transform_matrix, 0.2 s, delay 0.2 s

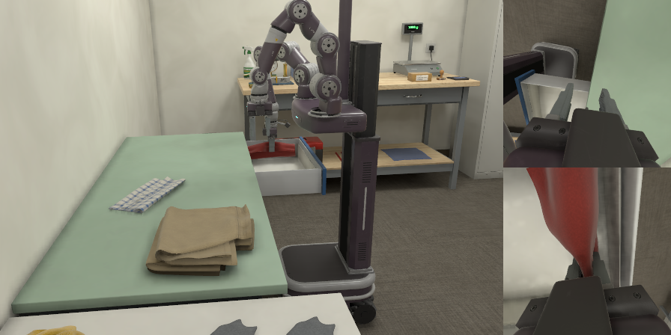R 214 -375 78, 0 0 -100, 3 -100 0, 23. L 321 205 319, -1 1 -100, 100 -1 -1, 51. Base. Camera 465 1915 759, -6 -94 -32, -100 7 -2
right matrix: 1.000 0.025 0.004 0.214 0.025 -1.000 -0.005 -0.375 0.004 0.005 -1.000 0.078; gripper: 0.023
left matrix: 0.011 1.000 -0.007 0.321 1.000 -0.011 0.006 0.205 0.006 -0.007 -1.000 0.319; gripper: 0.051
base: 0.000 0.000 0.000

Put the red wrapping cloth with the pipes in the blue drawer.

right matrix: 1.000 0.025 0.005 0.217 0.025 -1.000 -0.005 -0.374 0.005 0.006 -1.000 0.067; gripper: 0.014
left matrix: 0.011 1.000 -0.007 0.321 1.000 -0.011 0.005 0.206 0.005 -0.008 -1.000 0.319
